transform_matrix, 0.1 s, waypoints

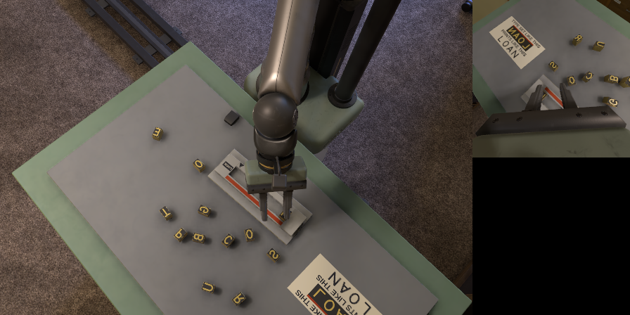R 409 297 945, 35 44 -83, 79 -61 0, 34. Base. Camera 602 386 1747, -25 -27 -93, -73 69 0
matrix: 0.505 0.791 0.345 0.409 0.655 -0.612 0.443 0.297 0.562 0.002 -0.827 0.945; gripper: 0.034
base: 0.000 0.000 0.000

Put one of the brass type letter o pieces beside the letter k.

matrix: 0.739 0.447 0.504 0.426 0.371 -0.895 0.249 0.293 0.562 0.003 -0.827 0.947
